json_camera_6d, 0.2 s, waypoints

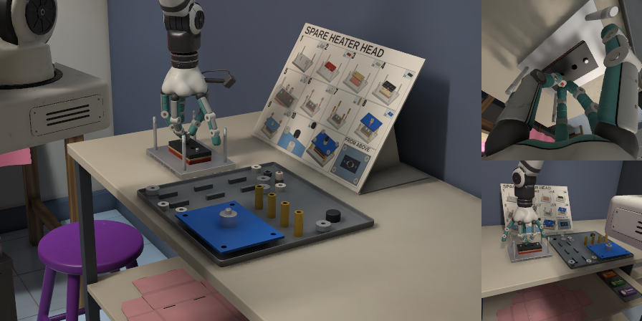R -122 -66 1790, -1 93 36, -87 17 -46, 10, tips 0 -13 146, 89 -29 145, 8 11 146, -7 10 146, -89 -29 145. Base. Camera 645, 1 -93 -36
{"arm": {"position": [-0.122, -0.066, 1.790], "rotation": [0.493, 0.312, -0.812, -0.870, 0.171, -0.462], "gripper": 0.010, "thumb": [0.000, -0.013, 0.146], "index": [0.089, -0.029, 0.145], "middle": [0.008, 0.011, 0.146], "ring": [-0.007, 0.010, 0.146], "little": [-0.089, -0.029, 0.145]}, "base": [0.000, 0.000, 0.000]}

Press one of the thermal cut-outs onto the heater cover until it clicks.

{"arm": {"position": [-0.122, -0.058, 1.794], "rotation": [0.493, 0.314, -0.812, -0.870, 0.167, -0.464], "gripper": 0.000, "thumb": [0.000, 0.003, 0.136], "index": [0.089, -0.029, 0.145], "middle": [-0.001, -0.002, 0.136], "ring": [0.002, -0.002, 0.137], "little": [-0.089, -0.029, 0.145]}, "base": [0.001, 0.000, 0.000]}
